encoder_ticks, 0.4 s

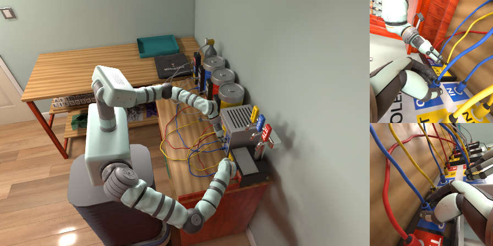R joints 57 42 -50 85 87 -55 -39, 592 -100 50, 46 -2 -89, 5 100 0, 14, tips 14 25 105, 20 51 107, 6 51 105. L joints 72 41 -56 84 99 -61 -34, 594 40 131, 42 -2 -91, 4 100 0, 14, tips 14 -25 104, 21 -52 105, 5 -52 105. Torso joints 236. Base. Camera 206 -700 1114, 16 67 -72, 97 -23 -1
2695,2530,1476,3019,3038,1426,1600,14,14,25,105,20,51,107,6,51,105,2867,2512,1406,3002,3169,1359,1665,14,14,-25,104,21,-52,105,5,-52,105,236,0,0,2048

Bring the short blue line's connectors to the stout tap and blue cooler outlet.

2717,2531,1465,2986,3199,1329,1468,20,14,22,105,19,55,106,6,54,105,2878,2508,1407,2983,3275,1279,1572,16,14,-25,104,21,-54,105,5,-53,105,236,0,0,2048
